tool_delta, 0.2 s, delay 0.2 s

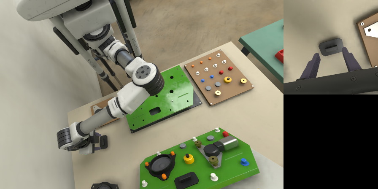R -366 661 45, -1 100 1, -10 -1 99, 54. Base. Camera 705, -18 90 40, 98 20 0

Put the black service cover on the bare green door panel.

R500500508500500497500 B500500500
